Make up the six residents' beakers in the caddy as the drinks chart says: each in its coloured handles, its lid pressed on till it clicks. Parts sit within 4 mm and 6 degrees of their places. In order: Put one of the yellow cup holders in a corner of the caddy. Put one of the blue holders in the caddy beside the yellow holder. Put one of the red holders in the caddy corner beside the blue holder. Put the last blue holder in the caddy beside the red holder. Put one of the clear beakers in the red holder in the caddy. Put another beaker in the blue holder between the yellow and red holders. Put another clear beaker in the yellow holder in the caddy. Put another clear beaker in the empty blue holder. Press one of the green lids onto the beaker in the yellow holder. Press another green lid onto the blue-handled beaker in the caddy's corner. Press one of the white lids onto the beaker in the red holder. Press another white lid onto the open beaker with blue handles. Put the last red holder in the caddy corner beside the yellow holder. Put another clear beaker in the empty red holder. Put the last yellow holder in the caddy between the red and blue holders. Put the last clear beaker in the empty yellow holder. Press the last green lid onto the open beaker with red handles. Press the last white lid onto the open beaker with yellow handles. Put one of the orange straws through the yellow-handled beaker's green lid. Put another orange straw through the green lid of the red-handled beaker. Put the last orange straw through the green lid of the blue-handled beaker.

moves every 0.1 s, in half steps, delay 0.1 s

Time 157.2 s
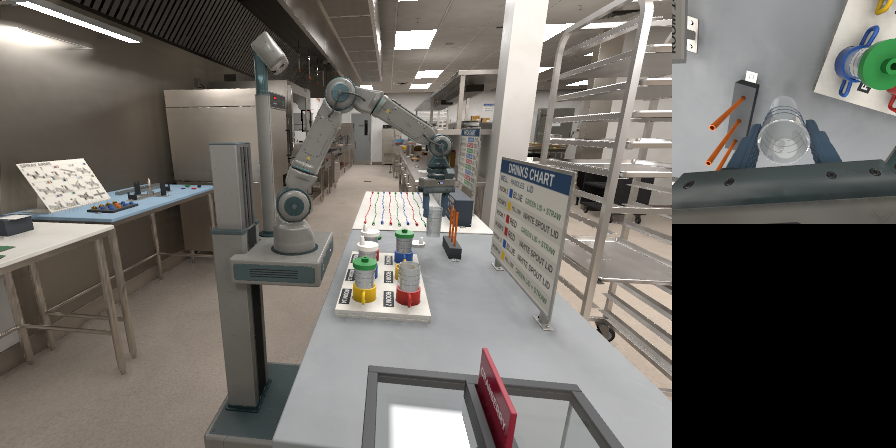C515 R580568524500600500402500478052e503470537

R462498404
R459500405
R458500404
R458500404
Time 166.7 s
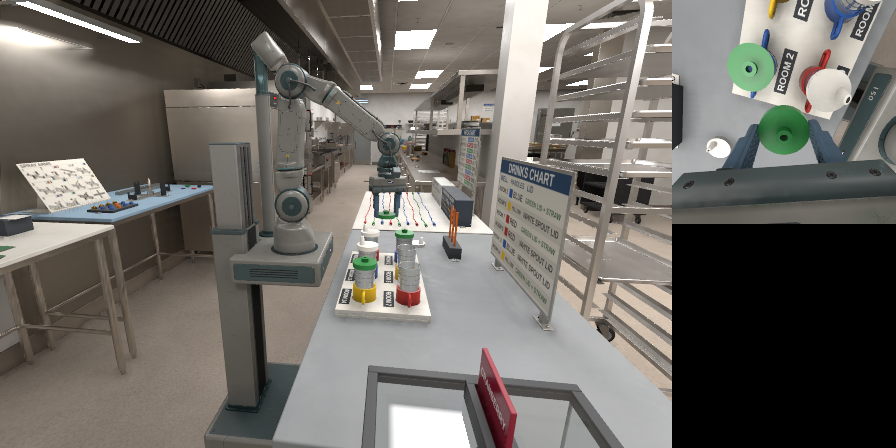C515 R540566517500600500402500478057e467462532

R503500395
R503500395
R503500395
R504500393
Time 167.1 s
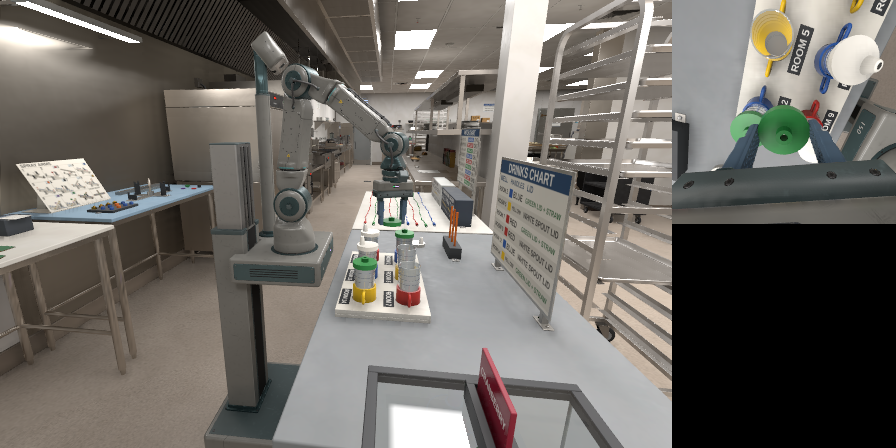C515 R541566494500600500402500478057e475463530

R504502393
R503502395500500500500
R503502397
R501502394e558520468
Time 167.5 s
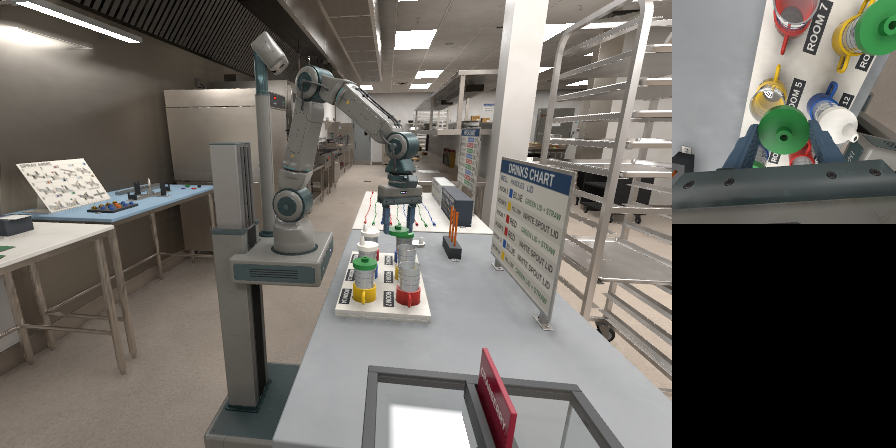C515 R542566474500600500402500478057e484464525

R501502394
R505504398
R502508399
R502516418
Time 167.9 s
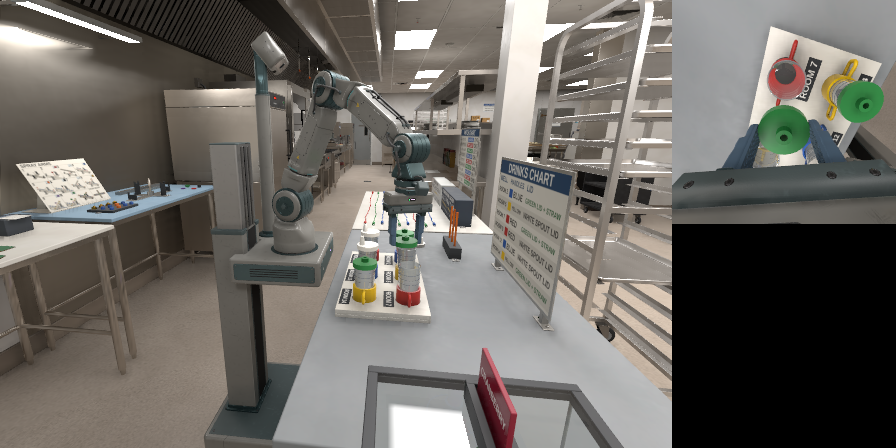C515 R543567451499600500402500478057e496469517

R502526448
R500526475
R499514491
hold
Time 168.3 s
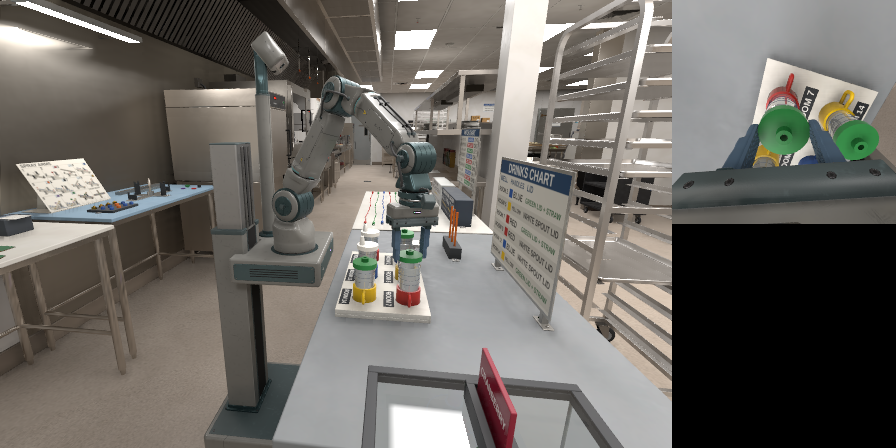C515 R543572441499600500402500478057e503475509

hold
hold
hold
R501508503
R505516504
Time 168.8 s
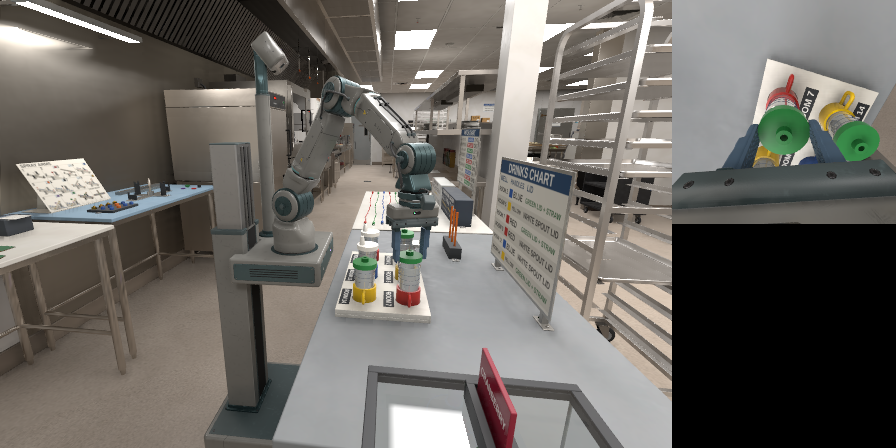C515 R543572441500600500402500478057e503475509

R503520503
R502520501
R500512500
hold
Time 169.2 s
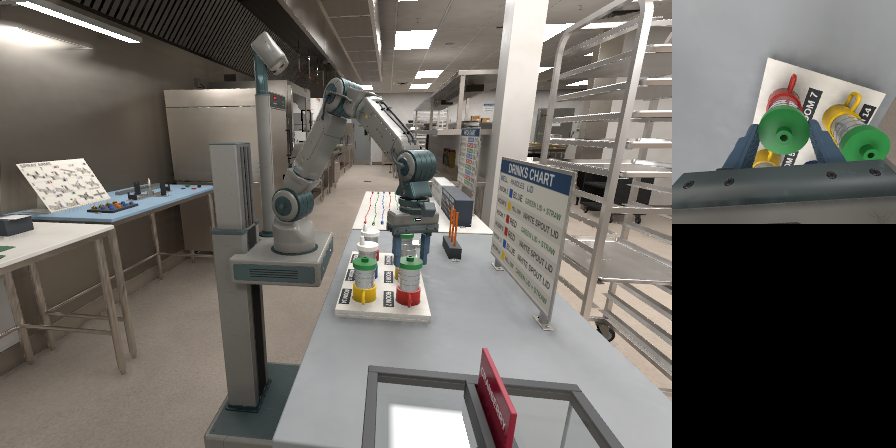C515 R543576441500600500402500478057e505476508

hold
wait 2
R500510500
R500518500
R500520500
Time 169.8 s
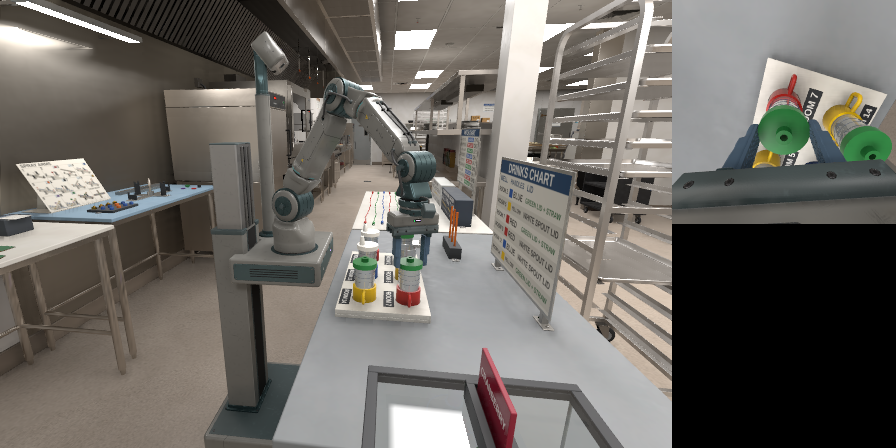C515 R543577441500600500402500478057e505476507

R500522500
R500524500
R500520500
R499508502
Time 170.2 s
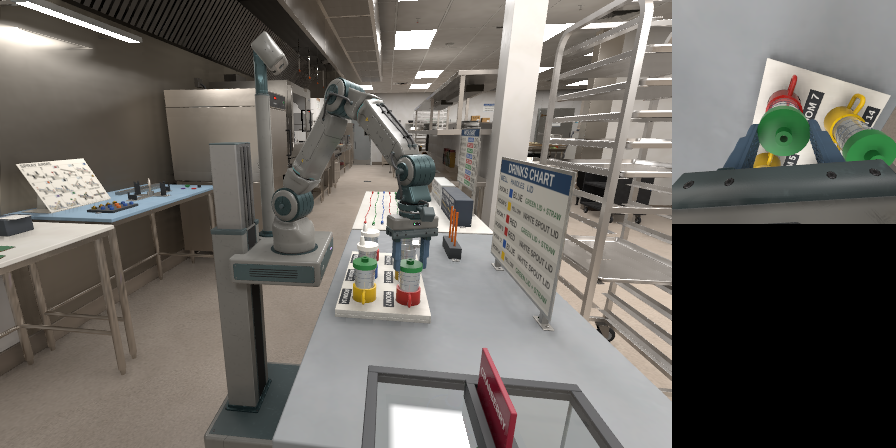C515 R543578441500600499402500479057e506476507

R499500502
R499498502
hold
hold
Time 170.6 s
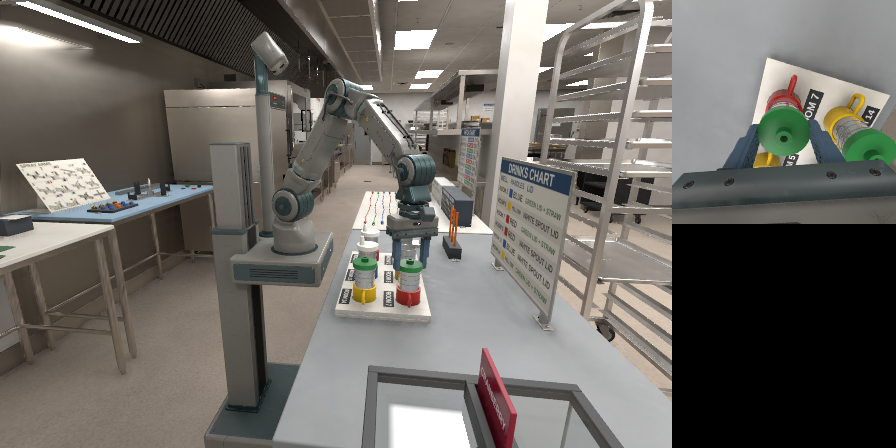C515 R543578441500600500402500478057e506476507

hold
R501498498500500500525
hold
R500500500
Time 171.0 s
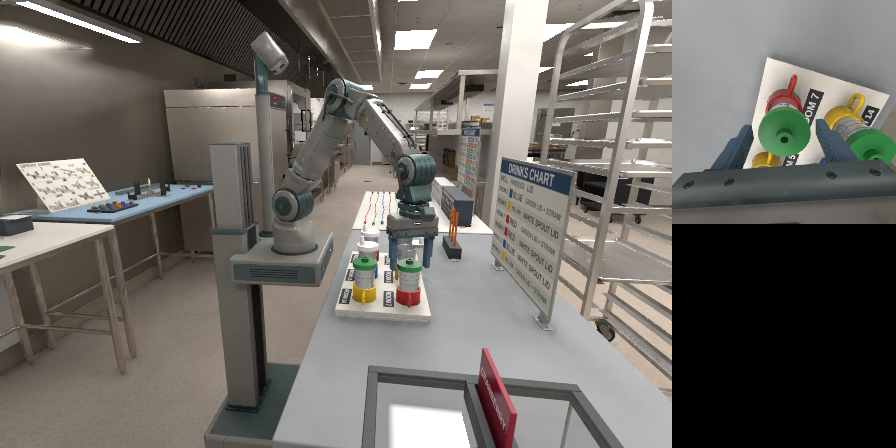C515 R543578441500600500402500478082e506476507

hold
R501488503
R501468504
R507456524500496500500
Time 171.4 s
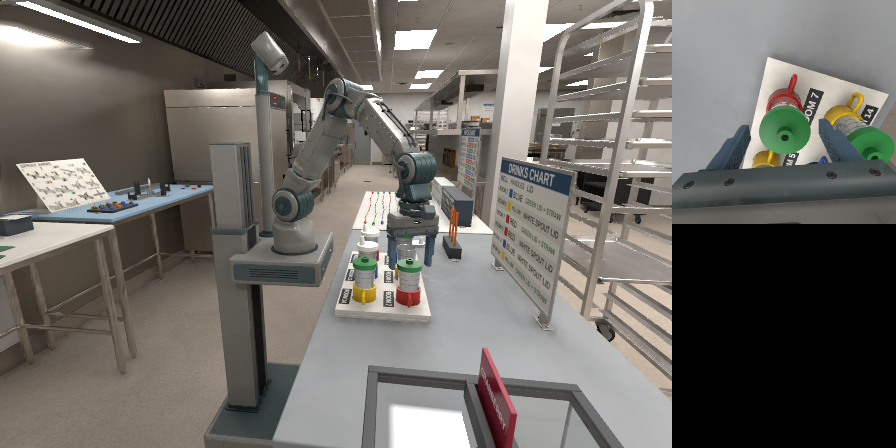C515 R543575441500600500402500478082e504475508

R517454555500490500500
R522464580500484500500
R526478594500480500500
R528488599500474500500
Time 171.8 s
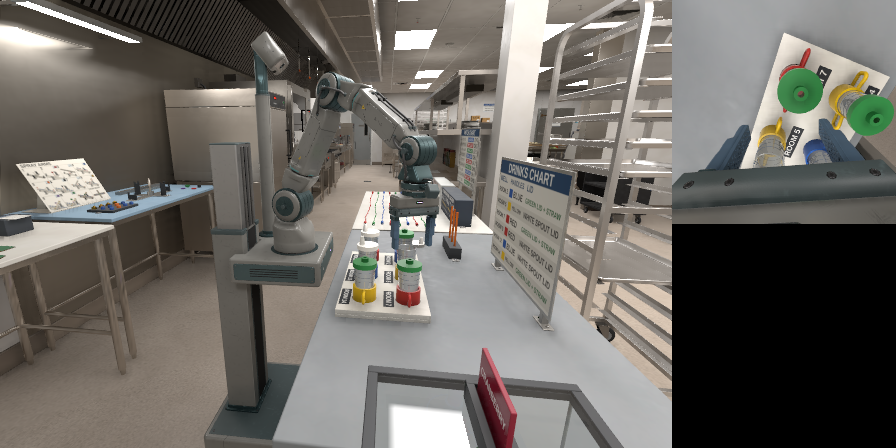C515 R547567454500600500405500470082e499471515

R530492602502472501500
R529492604502472501500
R530490602500470500500
R530492602500468500500
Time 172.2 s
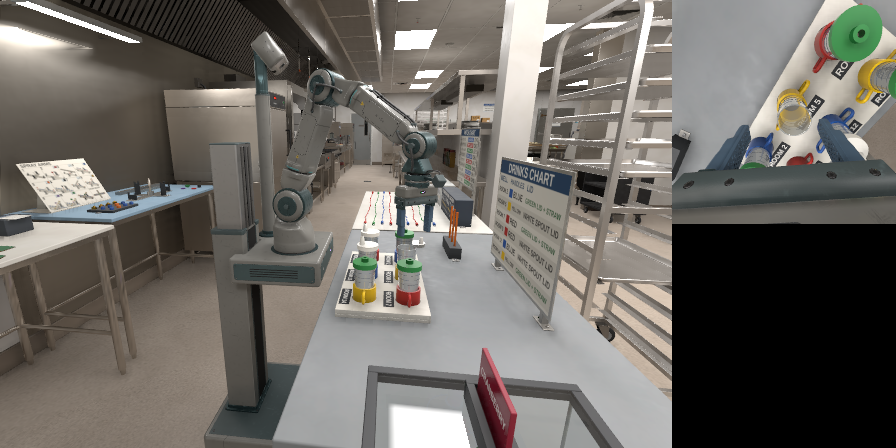C515 R553566477500600500413500450082e493467524

R528494601502466501500
R528496601502466501500
R528500601501466498500
R529506604501466498500
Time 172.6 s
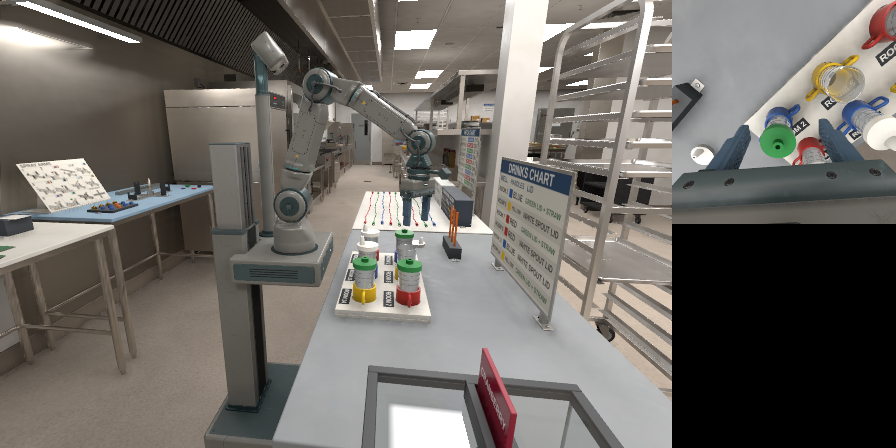C515 R559564499500600500429500430082e489465529

R528514601502466501500
R529526597502466501500
R528536595500466500500
R526540594500466500500
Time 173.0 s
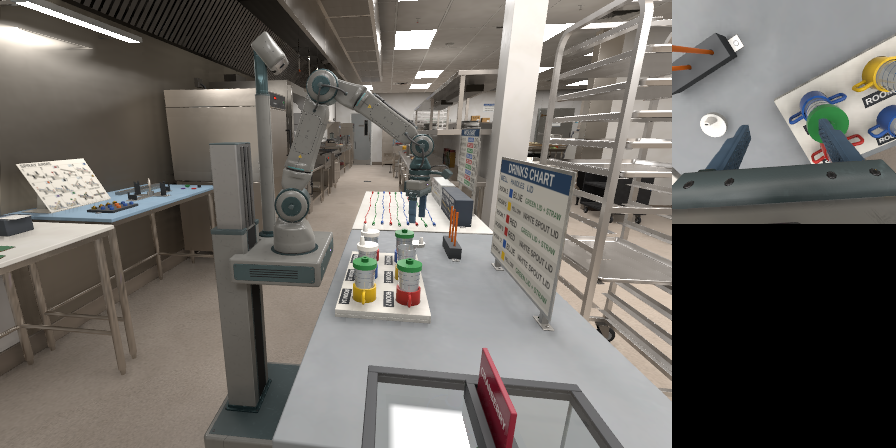C515 R566569521500600500449500414082e490466533

R526542594502468501500
R527544592503472499500
R527544592501472498500
R525544592500474500500
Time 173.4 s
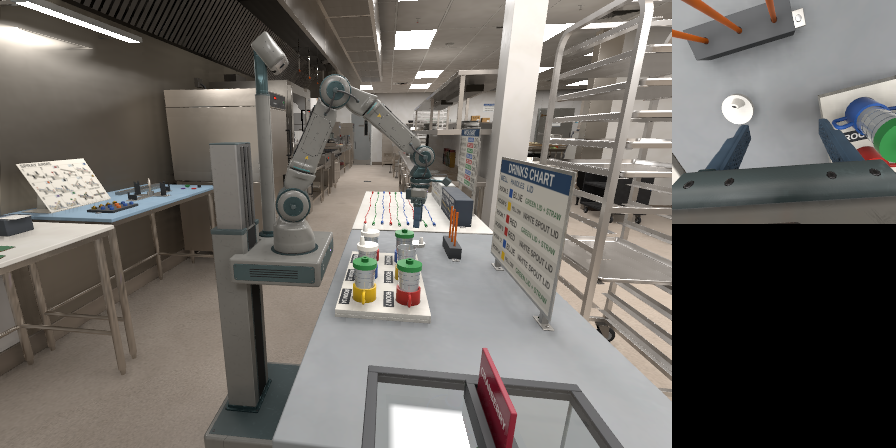C515 R571578541500600500471500404082e499469538

R524546587500478500500
R520544571501484498500
R512542549503490499500
R506530525502494501500
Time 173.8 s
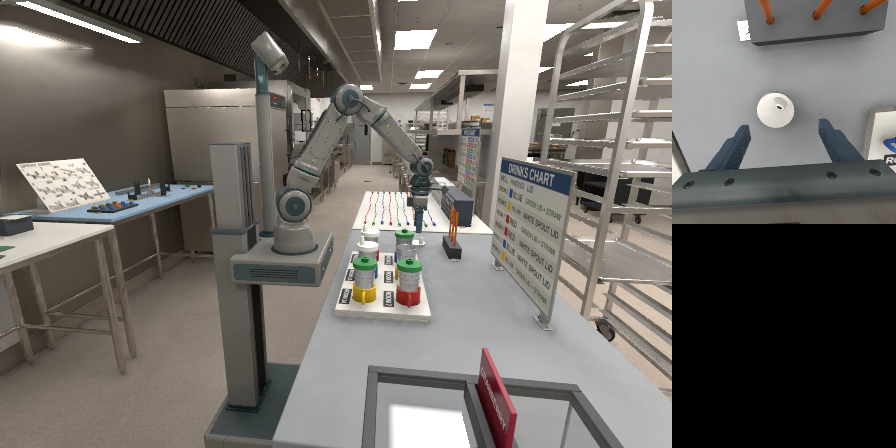C515 R576588559500600500485500401082e508474545

R503514510500498500500
hold
hold
hold
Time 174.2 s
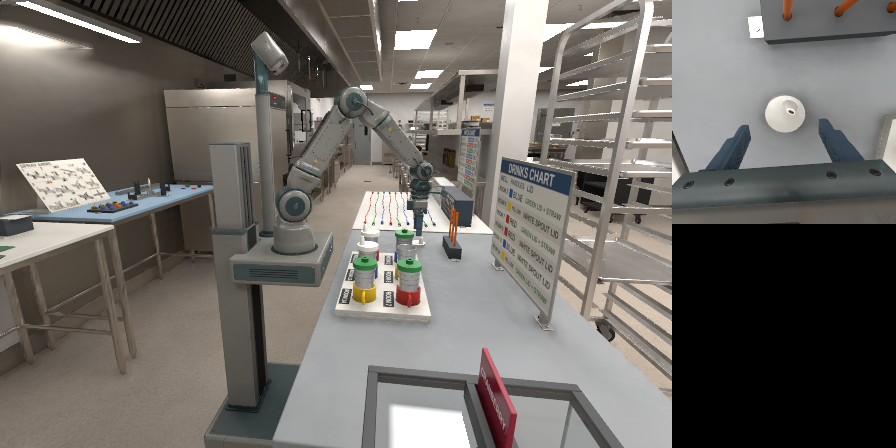C515 R577591561500600500487500401082e511476546

hold
R501514498500500500495
R501530496
R501542496
R500544500
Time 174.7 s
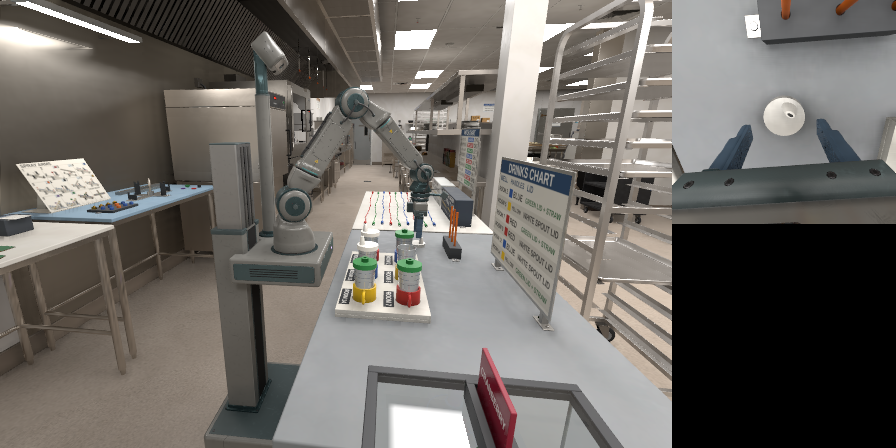C515 R577595560500600500487500401077e514478547

R500538500
R500528500
R498516499
R500508500
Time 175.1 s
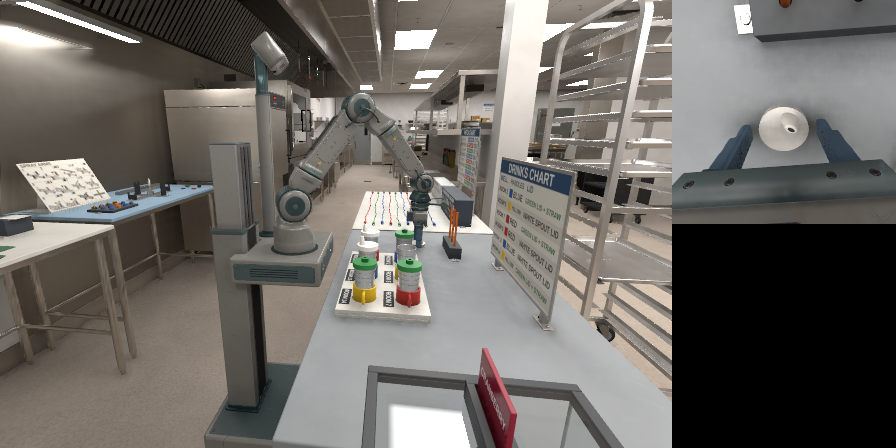C515 R577603560500600500487500401077e518481548

R500504500
hold
hold
hold
R500500500500500500470
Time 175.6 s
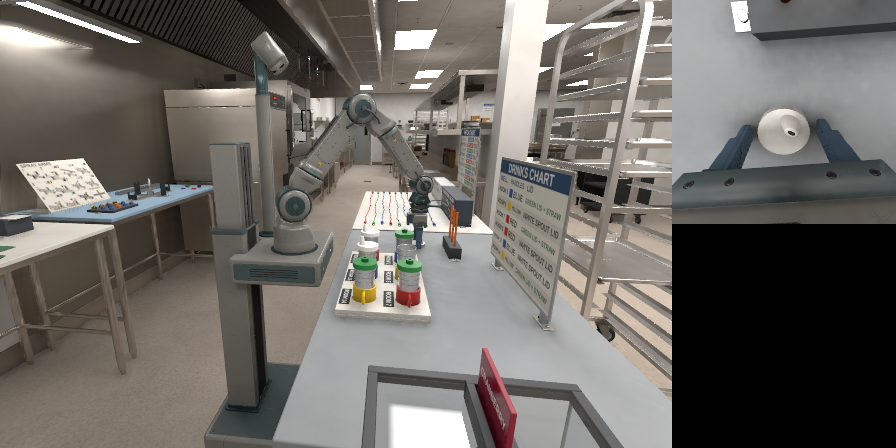C515 R577603561500600500487500401077e518481548

hold
hold
hold
R498488495500502500500
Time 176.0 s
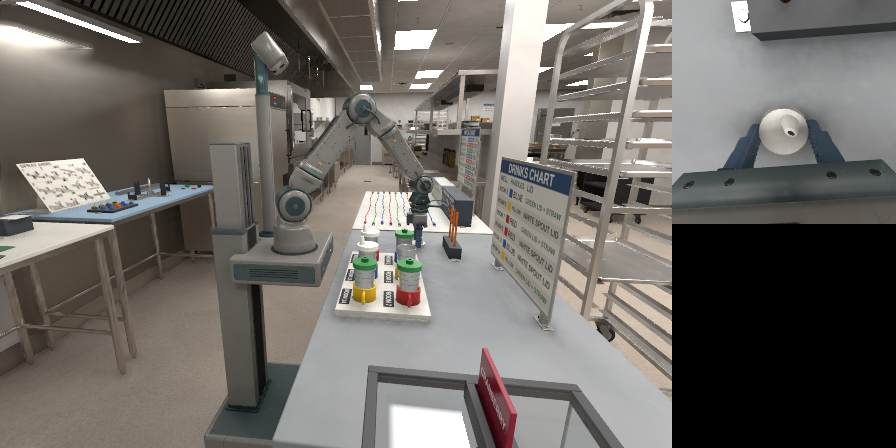C515 R577603561500600500487500401055e519481548

R495470485500508500500
R489452464500522500500
R480440442500542500490
R476434426500558500500
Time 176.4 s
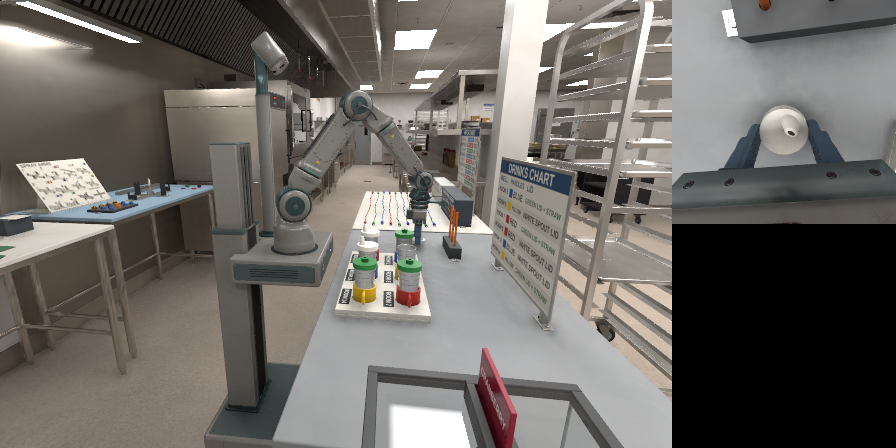C515 R575596555500600500475500403055e511475545

R473434420500570500500
R475436421499576502500
R474440423499576502500
R476442426499576502500
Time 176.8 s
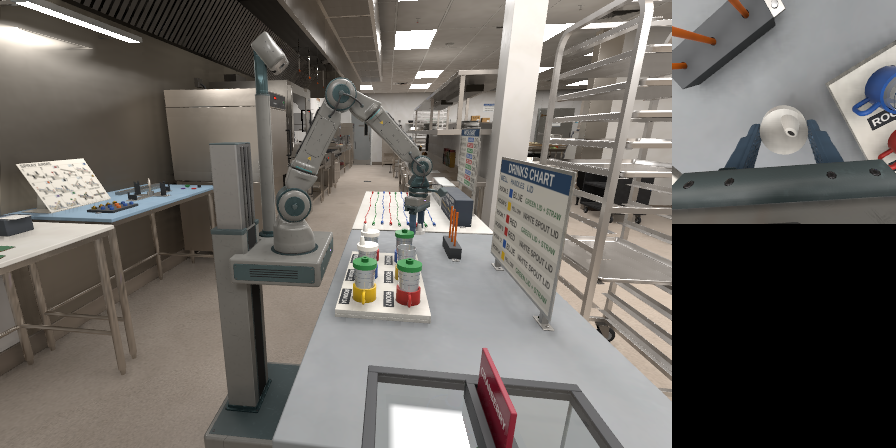C515 R570583540500600500434501425054e502470541

R476444430499576502500
R478446431498578499500
R480448431498578499500
R476452430499576502500
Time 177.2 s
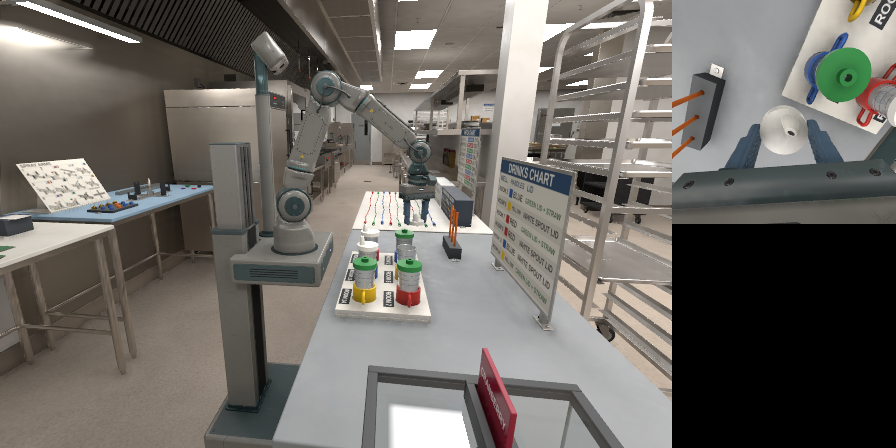C515 R564570522501600500402501481054e489465536

R476462426499576502500
R474474419500578500500
R472490412498578499500
R470502406498576499500
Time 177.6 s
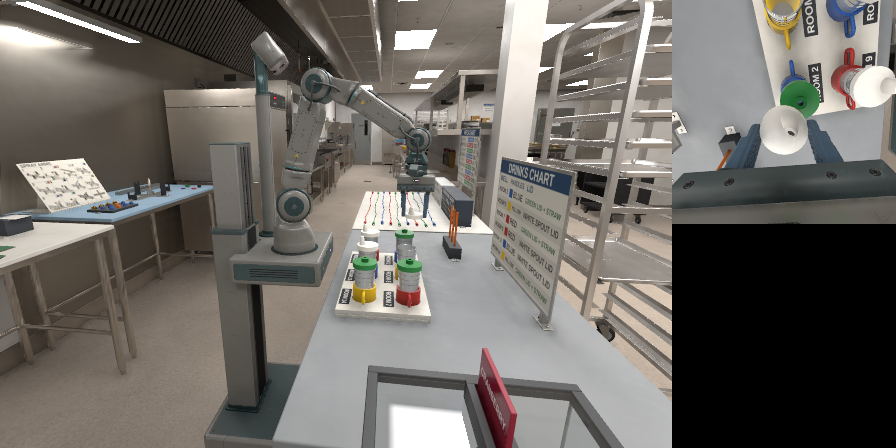C515 R559563508500600500405500532054e486464534

R466512403499576502500
R467518401499572502500
R467522401498564499500
R474526419498550499500
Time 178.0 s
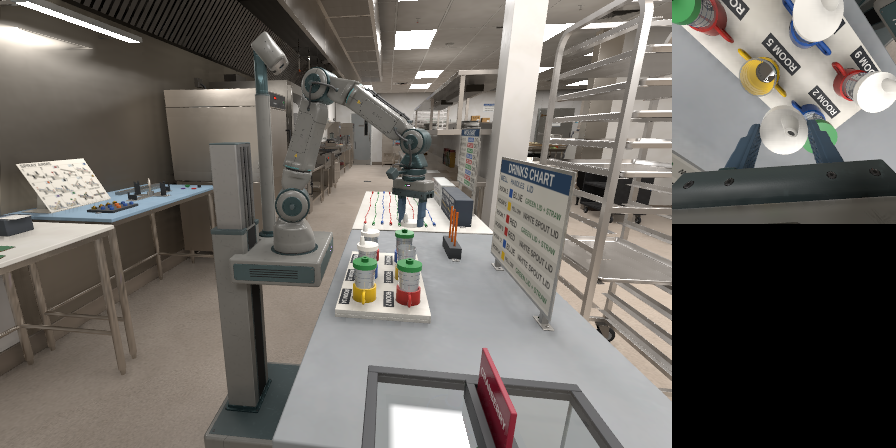C515 R552565487500600500438499579054e489465531

R483534447500528500500
R492530474500512500500
R497516490
hold
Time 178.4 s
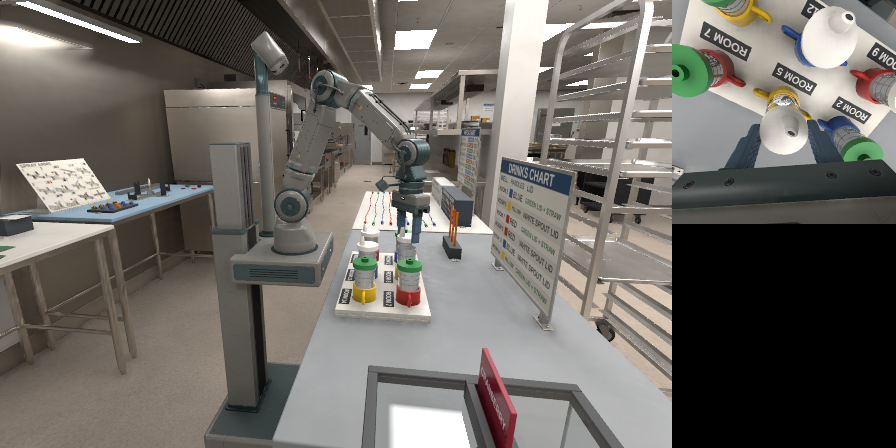C515 R548571474500600500460500592055e496468527

hold
hold
hold
R499508502
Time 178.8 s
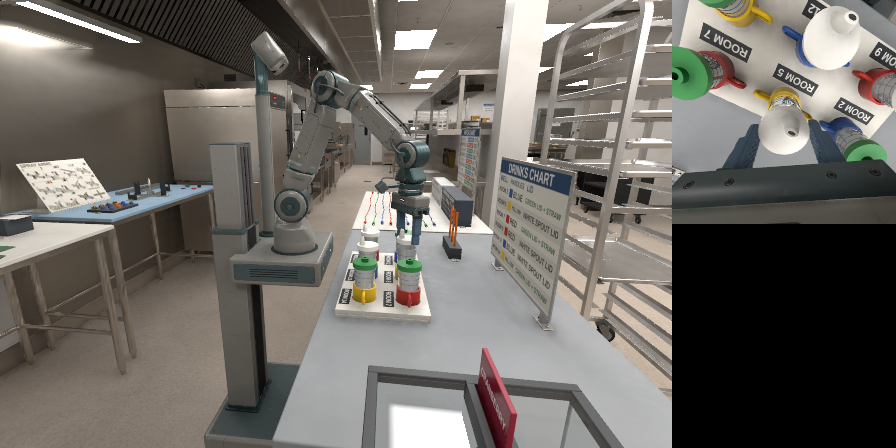C515 R548572474500600500460500592058e496468527

R499516502500502500500
R499520502
R498520499
R498514499
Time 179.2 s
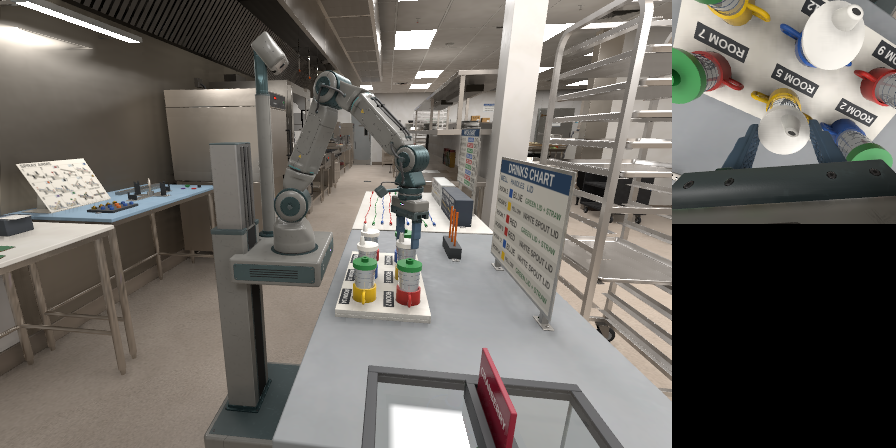C515 R548575474500600500461500592058e498469527

hold
hold
hold
R502508501
R502518501
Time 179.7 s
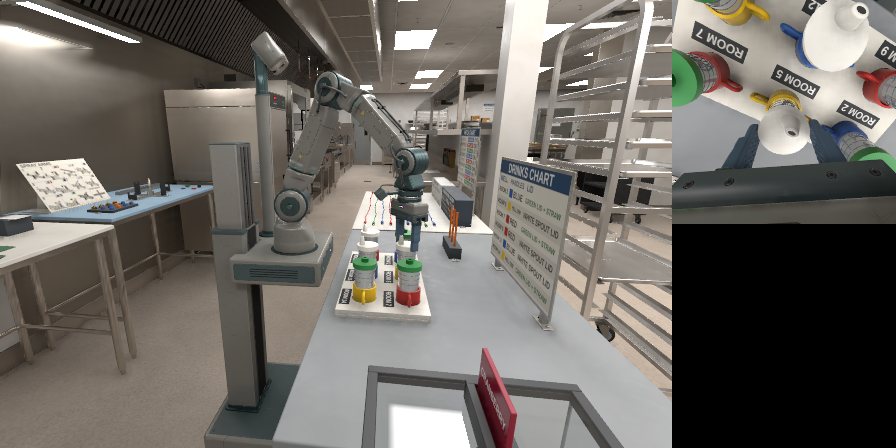C515 R548576474500600500461500592058e498469527

R500520500
R498522499
R500524500
R499520502
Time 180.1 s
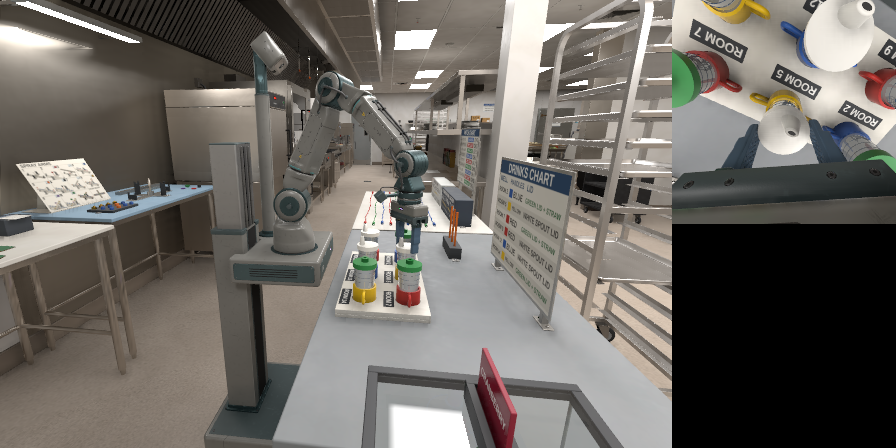C515 R548578474501600500461500592059e500469526

R499508502499500502500
R500500500
R500498500
hold
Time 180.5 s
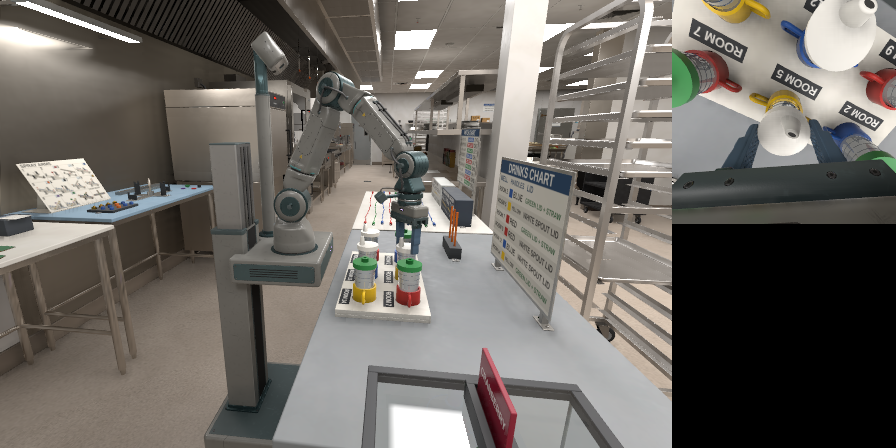C515 R548578474500600500461500592058e499469527

hold
hold
R500498500500500500524
hold
R500500500
